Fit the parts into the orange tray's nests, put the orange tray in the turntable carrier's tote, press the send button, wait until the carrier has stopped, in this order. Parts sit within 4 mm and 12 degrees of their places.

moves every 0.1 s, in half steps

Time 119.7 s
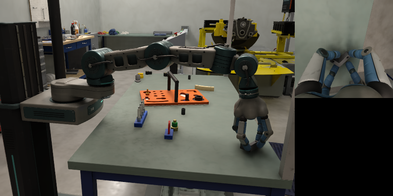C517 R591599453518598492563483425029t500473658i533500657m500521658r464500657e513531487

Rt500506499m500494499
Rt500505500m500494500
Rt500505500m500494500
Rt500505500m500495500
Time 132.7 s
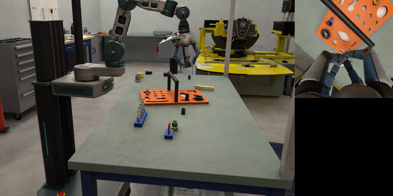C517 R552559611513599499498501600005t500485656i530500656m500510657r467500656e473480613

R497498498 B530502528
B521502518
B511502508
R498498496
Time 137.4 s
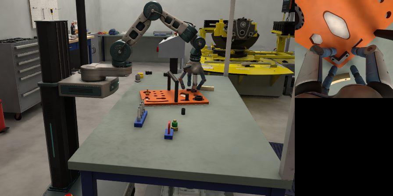C517 R561596621493599514490485598064t500459657i542500657m500542657r457500657e506492610

Rt500499500
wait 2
R498482499t500498500
R498460499
R498442499t500499500
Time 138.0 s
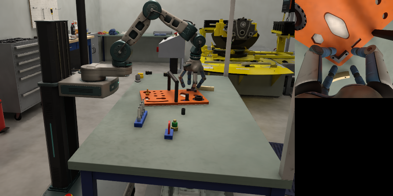C517 R561593621493599514491485598066t500457657i542500657m500542657r458500657e504491610

R500436500t500501500
R501442496500502497500
R497446490499502494500
R491432473497504488500
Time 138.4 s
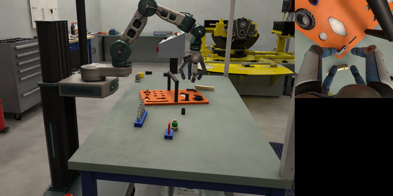C517 R561580620496599514491486599065t500458657i542500657m500542657r458500657e498487610

R484416452495506481500
R478422422495510481500
R473444392497514485500
R470472373501516493500
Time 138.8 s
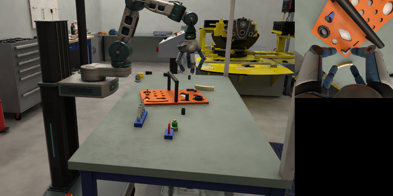C517 R558566608508599510495490599065t500458657i542500657m500542657r458500657e483480605

R468490363502516497500
R467500360503516500500
R467500360501516498500
R466500362501516498500
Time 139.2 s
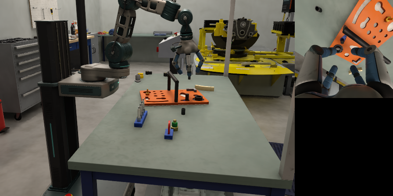C517 R551564579513599511506489599065t500458657i542500657m500542657r458500657e478480593

R466502362504518498500
R468514366504516498500
R470530375501516498500
R475550399500512497500
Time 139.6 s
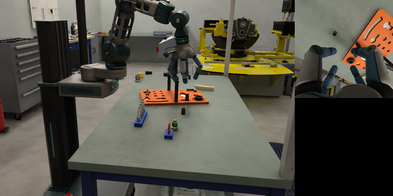C517 R543567548515598511519486597065t500458657i542500657m500542657r458500657e477482579

R481562424500510497500
R488558450500506497500
R494542472500504497500
R497522490
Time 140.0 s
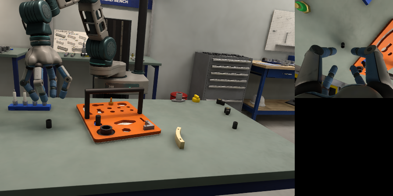C517 R422560424517598487598485513065t500458657i542500657m500542657r458500657e432467494

hold
hold
hold
hold
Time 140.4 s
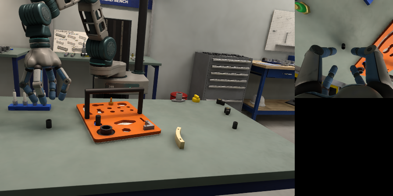C517 R422561424516598487598485512065t500458657i542500657m500542657r458500657e432467494

R502508499t500511500i489500500m500489500r511500500
R500518500
R500524500t500512500i489500500m500488500r511500500
R500524500t500501500i496500500m500496500r504500500
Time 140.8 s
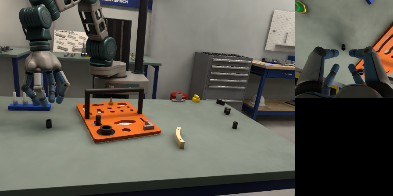C517 R422564424516598487598485512045t500469657i532500657m500532657r467500657e431468493

R500524500t500506498i491500497m500491497r509500497
R500524500t500504500i496500500m500496500r504500500
R499524498t500504500
R499524498t500502501i499500501m500498501r501500501
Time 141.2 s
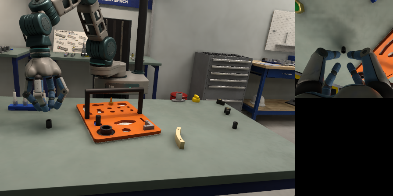C517 R422569424516598487598485512034t500473657i527500657m500527657r473500657e431469491

R500524500t500505498i491500497m500491497r509500497
R500524500t500513494i479500490m500479490r521500490
R500522500t500502499i497500499m500497499r503500499
R500524500t500504499i494500498m500494498r506500498
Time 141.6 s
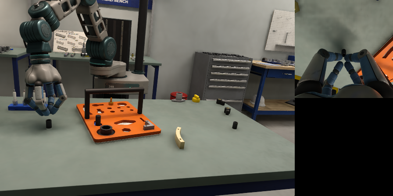C517 R422574424516598487598485512015t500481654i515500652m500515652r484500652e430471489

R501524502t500492504i512500506m500512506r488500506
R500524500
R500522500
R500520500t500498501
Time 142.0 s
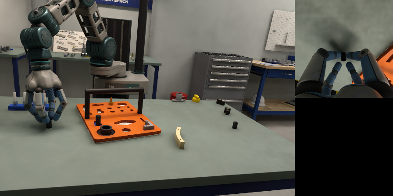C517 R422579424516598487598485512030t500475657i524500657m500524657r476500657e429472486

R500512500
hold
hold
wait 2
Rt500505500i495500500m500495500r505500500
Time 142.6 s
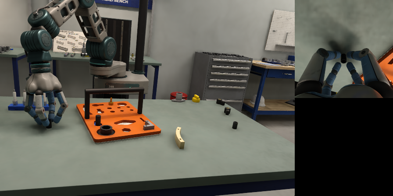C517 R422581424516598487598485512031t500474657i525500657m500525657r475500657e429473486

hold
Rt500505500m500495500
Rt500505500i495500500m500495500r505500500
Rt500505500i495500500m500495500r505500500
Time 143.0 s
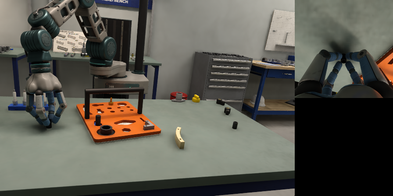C517 R422581424516598487598485512019t500481658i519500657m500519658r480500657e429473486

Rt500505500i495500500m500495500r505500500
Rt500505500i495500500m500495500r505500500
Rt500501499i499500499m500498499r502500499
Rt500506496i491500495m500490495r510500495
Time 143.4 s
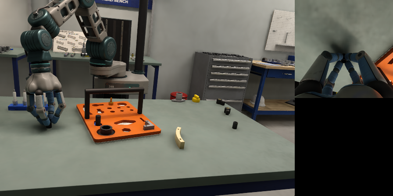C517 R422581424516598487598485512015t500483658i517500658m500517658r482500658e429473486

Rt500512493i483500490m500481489r518500490
Rt500515491i478500487m500477486r523500486
Rr522500487
hold
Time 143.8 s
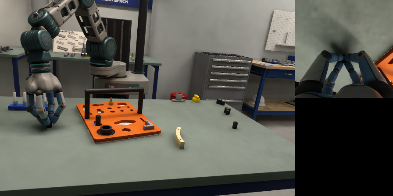C517 R422581424516598487598485512012t500485656i515500656m500516657r484500657e429473486

Rt500513493
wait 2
R500480500
R500458500
R502426503e520476530
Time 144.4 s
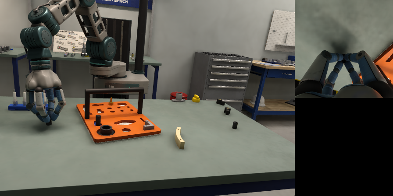C517 R422577424516598487598485512012t500485656i515500656m500516657r484500657e430471488

R507404508500502500500
R524386521500506500500
R539384537503510501500
R561400559503516501500
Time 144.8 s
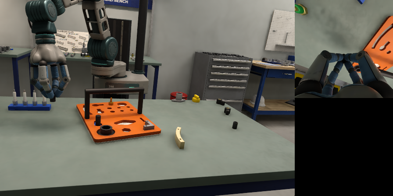C517 R426555428515598486599486508012t500485656i515500656m500516657r484500657e437464500

R578426572502520499500
R591458586502522499500
R595484592502524499500
R599498595502526499500
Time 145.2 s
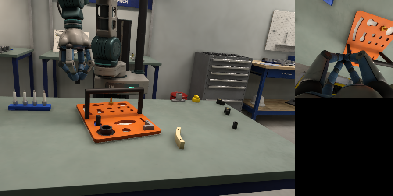C517 R444545444513598483599486493012t500485656i515500656m500516657r484500657e451459521

R599504595502526499500
R592520587503524498500
R580536576503520498500
R553542550503512501500
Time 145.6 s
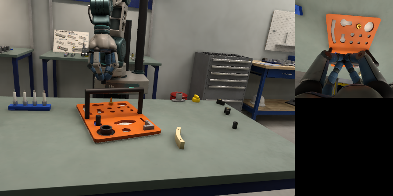C517 R462548462510598482596485476012t500485656i515500656m500515657r484500657e462462542

R526536524503506501500e526504512
R512534512502504499500e544496492
R511534507e570490481
R513532511500502500500e579488476
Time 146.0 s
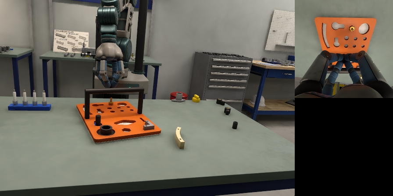C517 R467556465510598482595485472012t500485656i515500656m500515657r484500657e471462541

R512532512e560490480
R506542510e537490473
R503562505500502500500e519488454
R504568500e507492445
